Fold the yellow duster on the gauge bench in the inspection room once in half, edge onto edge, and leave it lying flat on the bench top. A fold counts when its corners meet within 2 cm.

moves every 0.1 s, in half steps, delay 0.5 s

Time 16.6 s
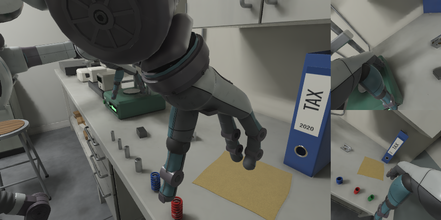C521 R517550315500600500585500553119t521486652i530630654m506630655e400440287 L458566475500600500415500447119t522514652i530370654m506370654e376519560

hold
R506506513500498500500
R514516532500494500500
R523528556498490498500
R528538573498488498500
R533542583498488498500
R533542585500486498500
R533540585501486496500
R533542583501486496500
R533542583499486496500
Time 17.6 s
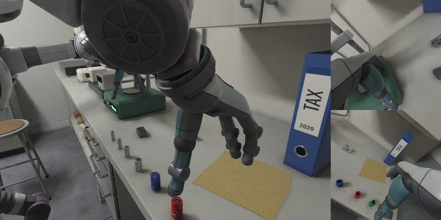C521 R521554323501600499582500557119t521486652i530630654m506630655e405441288 L458565474500600500415500447119t522514652i530370654m506370654e376519560

R535542586499486496500
R535542586499486496500
R533542583501486496500
R530538577501488496500
R527532566500490498500e554532518
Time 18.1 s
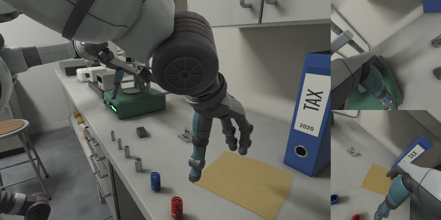C521 R529566345502600499575499567119t521486652i530630654m506630655e423444293 L458565475500600500415500447119t522514652i530370654m506370654e377519560

R520520545500492498500e535524509
Re514514498
R500500502
hold
hold
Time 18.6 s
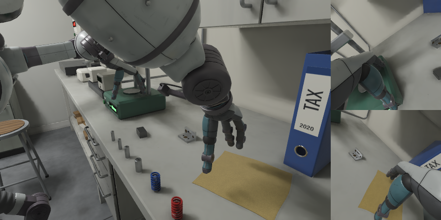C521 R537576367505600497566499575119t521486652i530630654m506630655e442450302 L458566475500600500415500447119t522514652i530370654m506370654e377519560

R502500500
hold
R502500500
hold
hold
